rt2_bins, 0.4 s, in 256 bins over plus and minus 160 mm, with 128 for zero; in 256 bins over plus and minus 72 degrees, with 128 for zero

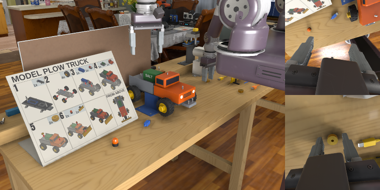R 481 -351 825, 1 1 -100, -10 -100 -1, 45. L 375 230 1109, 1 0 -100, -50 -87 -1, 85. Base. Camera -259 852 1329, 66 -63 -40, -69 -72 -2

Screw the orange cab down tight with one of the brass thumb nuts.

0 128 128 120 128 128 128 133 128 128 128 128 128 128 24 128 128 128
